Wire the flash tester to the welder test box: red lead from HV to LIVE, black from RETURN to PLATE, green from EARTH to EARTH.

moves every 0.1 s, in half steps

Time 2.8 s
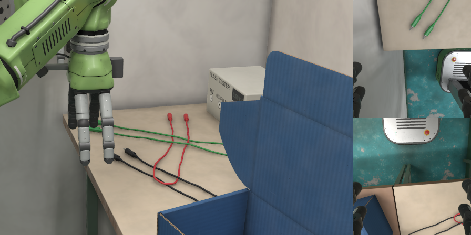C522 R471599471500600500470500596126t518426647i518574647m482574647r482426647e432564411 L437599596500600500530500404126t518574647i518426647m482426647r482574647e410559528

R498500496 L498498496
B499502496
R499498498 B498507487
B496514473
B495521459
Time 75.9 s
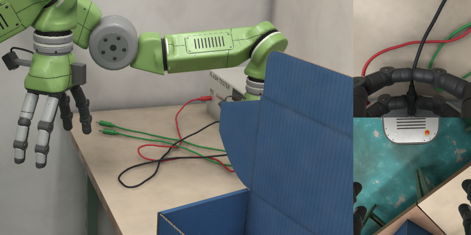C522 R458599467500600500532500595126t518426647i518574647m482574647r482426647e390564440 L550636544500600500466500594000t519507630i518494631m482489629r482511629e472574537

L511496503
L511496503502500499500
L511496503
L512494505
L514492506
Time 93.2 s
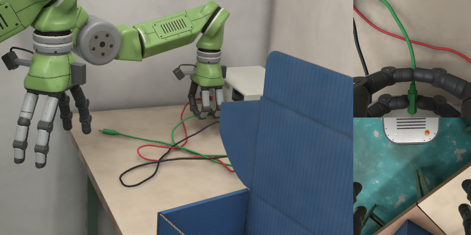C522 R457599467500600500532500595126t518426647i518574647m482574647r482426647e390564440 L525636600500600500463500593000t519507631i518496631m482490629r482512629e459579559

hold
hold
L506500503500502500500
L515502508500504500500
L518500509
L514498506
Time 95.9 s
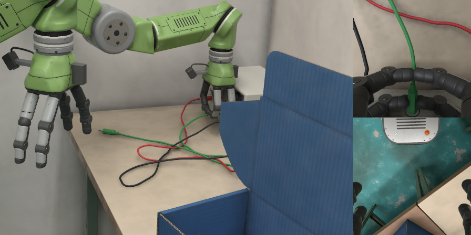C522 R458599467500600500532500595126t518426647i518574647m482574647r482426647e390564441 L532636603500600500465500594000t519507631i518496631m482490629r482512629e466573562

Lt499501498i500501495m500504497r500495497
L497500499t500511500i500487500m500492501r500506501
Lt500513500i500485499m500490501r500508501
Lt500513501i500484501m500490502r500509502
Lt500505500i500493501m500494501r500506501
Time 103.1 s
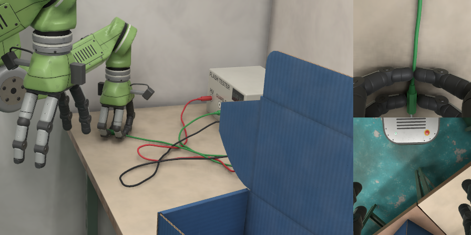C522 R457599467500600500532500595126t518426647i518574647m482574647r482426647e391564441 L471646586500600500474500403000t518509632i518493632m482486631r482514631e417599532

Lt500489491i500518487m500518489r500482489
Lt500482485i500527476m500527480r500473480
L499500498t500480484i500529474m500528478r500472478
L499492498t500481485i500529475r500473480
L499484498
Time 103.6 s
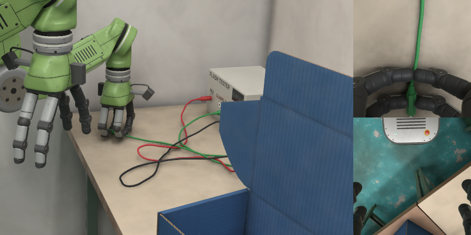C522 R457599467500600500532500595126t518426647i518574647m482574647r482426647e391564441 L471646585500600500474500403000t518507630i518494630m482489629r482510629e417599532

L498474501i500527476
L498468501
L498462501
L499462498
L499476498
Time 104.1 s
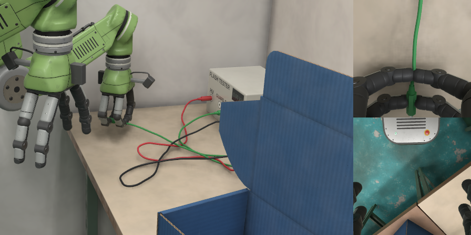C522 R457599467500600500532500595126t518426647i518574647m482574647r482426647e391564441 L471639586500600500474500403000t518506629i518495630m482489629r482510629e418598534

hold
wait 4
L497498499
hold
hold
hold
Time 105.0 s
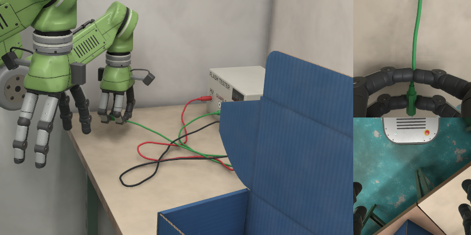C522 R457599467500600500532500595126t518426647i518574647m482574647r482426647e391564441 L470637586500600500474500403000t518506629i518495630m482489629r482510629e418598534

L506486495500516500500
L517474489500532500500
L522468486500538500500
L524468485500538500500
L526472484500540500500
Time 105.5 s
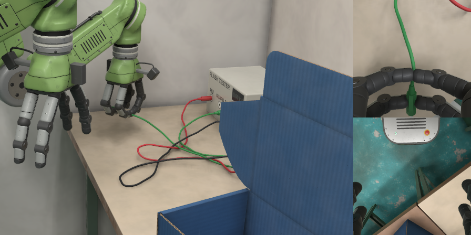C522 R457599467500600500532500595126t518426647i518574647m482574647r482426647e391564441 L476631583500600500448500414000t518506629i518495630m482489629r482510629e421596536

L529476482500540500500
L530480480500538500500
L532482479499538498500
L533484481499538498500
L533486481499538498500
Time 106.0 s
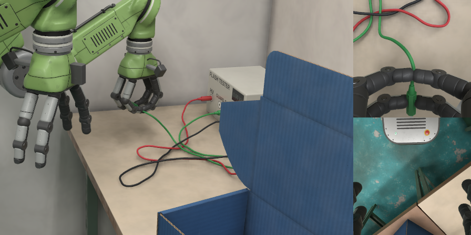C522 R457599467500600500532500595126t518426647i518574647m482574647r482426647e391564441 L484626578500600500422500438000t518506629i518495630m482489629r482510629e424592537

L535490480500538500500
L534492478500540500500
L535494480499540498500
L535494480499538498500
L536496479500538500500
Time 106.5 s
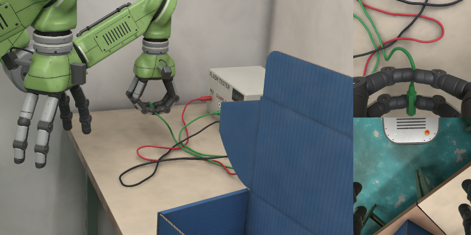C522 R457599467500600500532500595126t518426647i518574647m482574647r482426647e391564441 L494625573500600500405500469000t518506629i518495630m482489629r482510629e429590539

L535496477500538500500
L534498478500538500500
L533498481500538500500
L535500480499538498500
L535498480499538498500
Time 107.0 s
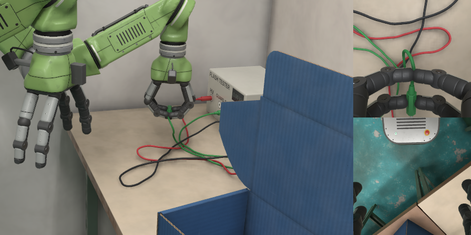C522 R458599467500600500532500595126t518426647i518574647m482574647r482426647e391564441 L503625567500600500400500503000t518506629i518495630m482489629r482510629e436588540

L534500478499540498500
L534502478500540500500
L535504480500538500500
L535504480499538498500
L532504479501538497500
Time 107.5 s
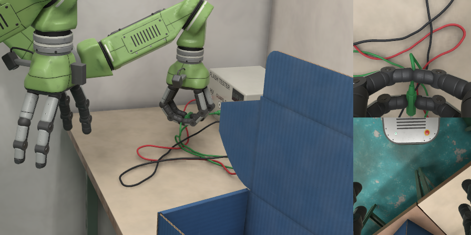C522 R458599467500600500532500595126t518426647i518574647m482574647r482426647e391564441 L513626562499600500407500538000t518506629i518495630m482489629r482510629e442587540

L532506479501538497500
L532508479500538500500
L532510479500538500500
L533512481499538498500
L531516482499538498500
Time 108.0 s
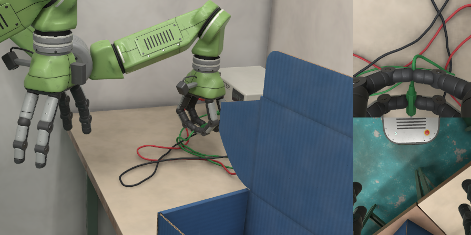C522 R458599467500600500532500595126t518426647i518574647m482574647r482426647e390564441 L522630557499600500426500567000t518506629i518495630m482489629r482510629e449586540

L530518484499538498500
L531518486499538498500
L532516488499538498500
L534514491502538499500
L537514497502538499500
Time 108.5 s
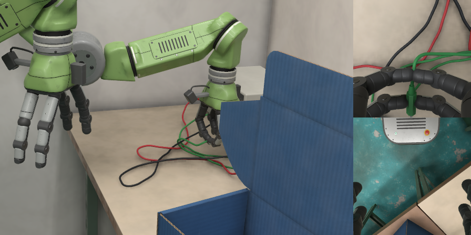C522 R457599467500600500532500595126t518426647i518574647m482574647r482426647e390564441 L531635554499600500453499588000t518506629i518495630m482489629r482510629e456584540

L541510501499534498500
L545508508499522498500
L543506514
L525502509
L508498503
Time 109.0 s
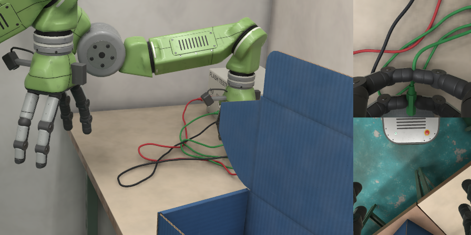C522 R458599467500600500532500595126t518426647i518574647m482574647r482426647e390564441 L541637556499600500465500594000t518506629i518495630m482489629r482510629e465579541

hold
hold
hold
hold
hold
L509498504
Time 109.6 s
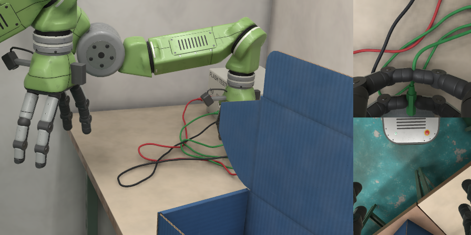C522 R458599467500600500532500595126t518426647i518574647m482574647r482426647e390564441 L541637556500600500465500594000t518506629i518495630m482489629r482510629e465579541

L518496509
L520494508502498499500
L514496506
L513496502
L511498503
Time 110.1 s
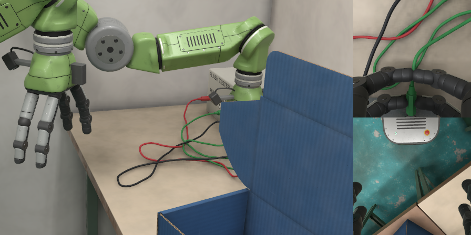C522 R458599467500600500532500595126t518426647i518574647m482574647r482426647e390564440 L545637558500600500464499593000t518506629i518495630m482489629r482510629e469576543

L511496503
L510496506
L514494506
L517494507
L517496507
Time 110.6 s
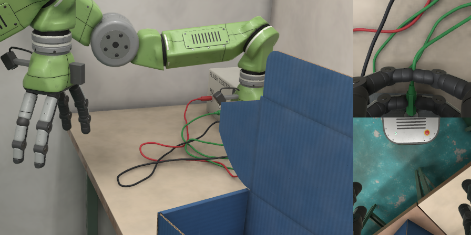C522 R457599467500600500532500595126t518426647i518574647m482574647r482426647e390564441 L547636559500600500464500593000t518506629i518495630m482489629r482510629e472574543

L518492509
L522492511m500527480
L526492511
L523492510
L518492509
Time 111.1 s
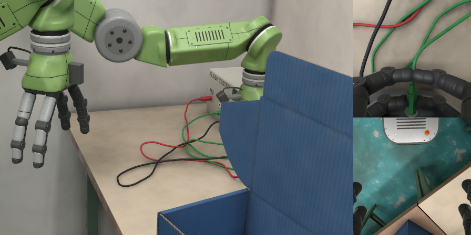C522 R457599467500600500532500595126t518426647i518574647m482574647r482426647e390564441 L549636559499600500464500593000t518506629i518495630m482489629r482511629e474572544

L513494507
L506494503
L498496501
L495498498
L495498498
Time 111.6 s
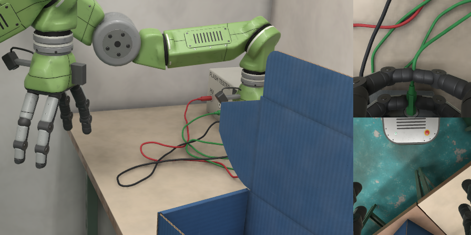C522 R458599467500600500532500595126t518426647i518574647m482574647r482426647e391564441 L549636559500600501464500593000t518506629i518495630m482489629r482511629e473574543

L495498498
hold
hold
L497498499t501483487i500527476r500474481
Lt501492493i500517486m500518488r500483489
L498498501t500510499i500493497m500497498r500503498
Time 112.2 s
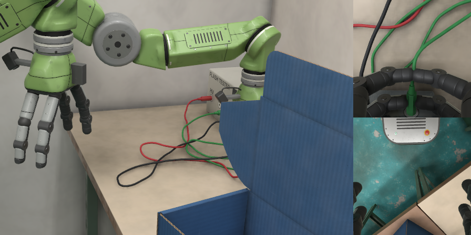C522 R458599467500600500532500595126t518426647i518574647m482574647r482426647e390564440 L548636559500600500464500593000t518507629i518495630m482489629r482511629e473574543

Lt500522502i500476500m500482501r500519502
L497500499t500524503i500472501m500479501r500522502
Lt500518503i500477502m500481502r500520502
Lt500507501i500490501m500492501r500508501
L496494497t500501500i500498500
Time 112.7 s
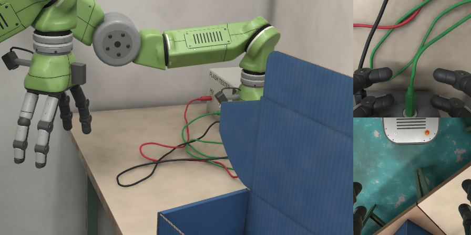C522 R457599467500600500532500595126t518426647i518574647m482574647r482426647e390564440 L548637560500600500464500593048t518532632i518468631m482470630r482532631e473574544

L490478494m500497501r500499500
L481458490t500499499
L460444485m500499500
L441438479m500501500
L424438472
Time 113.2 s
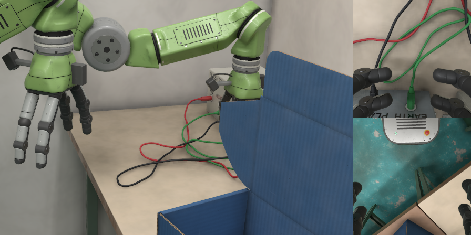C522 R458599467500600500532500595126t518426647i518574647m482574647r482426647e390564440 L541626557501600501464500593046t518531631i518469631m482468631r482531631e466577542

L418440468
L415444467
L417446467
L420450467
L423456470
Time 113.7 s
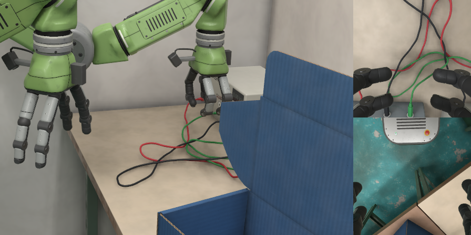C522 R457599467500600500532500595126t518426647i518574647m482574647r482426647e390564441 L521612549501600501464500593046t518531631i518469631m482469631r482531631e449578537

L437464474
L452472482
L473484492
hold
hold
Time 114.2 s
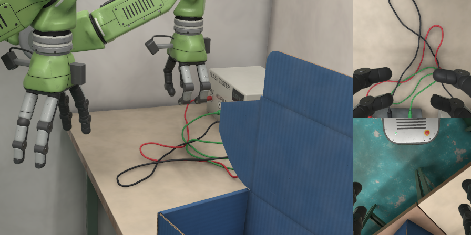C522 R457599467500600500532500595126t518426647i518574647m482574647r482426647e391564441 L510606545501600501464500593046t518531631i518469631m482469631r482531631e439572535

hold
L497500499
hold
hold
hold
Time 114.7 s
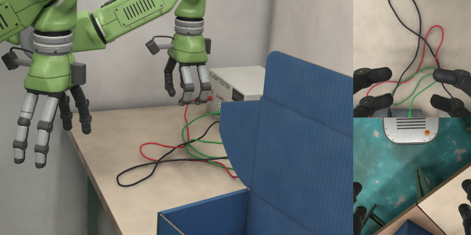C522 R457599467500600500532500595126t518426647i518574647m482574647r482426647e390564441 L510606545500600501464500593046t518531631i518469631m482469631r482531631e439572535

hold
hold
hold
hold
hold
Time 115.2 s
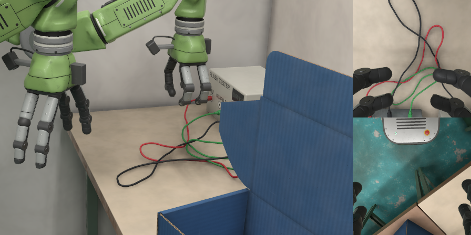C522 R458599467500600500532500595126t518426647i518574647m482574647r482426647e390564441 L511607545500600501464500593046t518531631i518469631m482469631r482531631e439572535

hold
hold
hold
hold
hold
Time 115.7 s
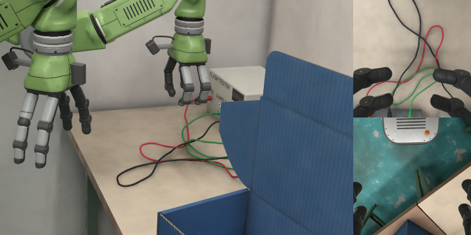C522 R457599467500600500532500595126t518426647i518574647m482574647r482426647e390564441 L511607545500600501464500593046t518531631i518469631m482469631r482531631e439572535

done
